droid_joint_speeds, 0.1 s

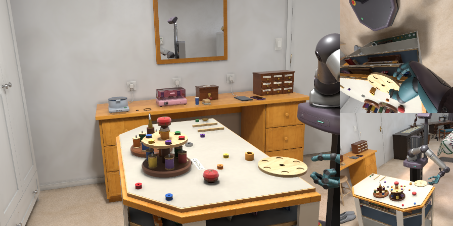R joints -52 65 29 71 -63 93 -30, 377 360 39, 60 -80 -7, -4 6 -100, 36, tips 15 21 124, 24 72 125, 6 72 125, -10 40 66, -21 39 60. Torso joints 663. Base. Camera 972 1120 432, -19 -96 -23, -98 21 -5

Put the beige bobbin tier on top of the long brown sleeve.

[-0.06, 0.09, -0.04, -0.05, -0.05, 0.01, 0.02, 0.62, 0.000, 0.000, 0.000, 0.000, 0.000, 0.000, 0.000, 0.000, 0.000, 0.000, 0.000, 0.000, 0.000, 0.000, 0.000, 0.000, 0.000, 0.000, 0.00]
